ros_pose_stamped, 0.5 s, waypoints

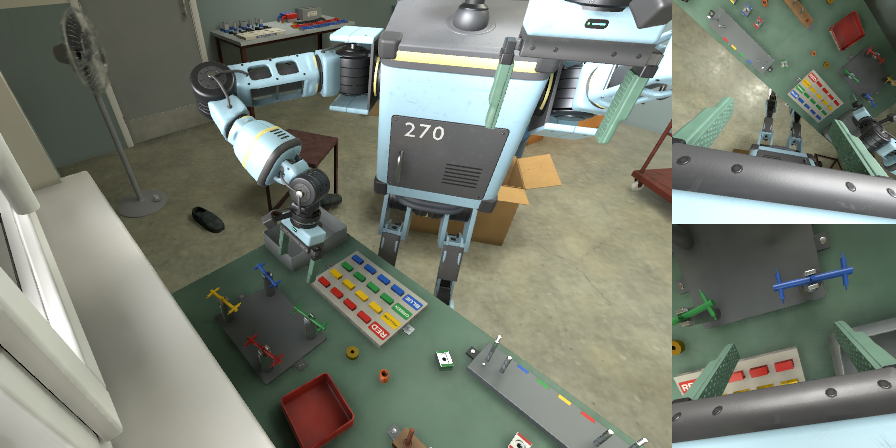R 365 -289 877, 20 -13 -97, -55 -83 0, 110. L 474 98 1337, -1 0 -100, 0 -100 0, 110. Base. Camera 921 -23 1509, -74 -22 -64, -29 96 1
right_pose: {position: {x: 0.3646, y: -0.2889, z: 0.8768}, orientation: {x: 0.951, y: -0.287, z: 0.114, w: 0.035}}
right_gripper: {position: 0.1100}
left_pose: {position: {x: 0.4740, y: 0.0977, z: 1.3372}, orientation: {x: 1.000, y: 0.000, z: -0.004, w: 0.001}}
left_gripper: {position: 0.1100}
base: {forward: 0.0000, left: 0.0000, turn_left: 0.000}

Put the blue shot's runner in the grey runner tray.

right_pose: {position: {x: 0.3872, y: -0.3592, z: 0.8729}, orientation: {x: 0.930, y: -0.302, z: 0.197, w: 0.066}}
left_pose: {position: {x: 0.4738, y: 0.0977, z: 1.3382}, orientation: {x: 1.000, y: 0.000, z: -0.003, w: 0.001}}
base: {forward: 0.0001, left: -0.0001, turn_left: 0.000}
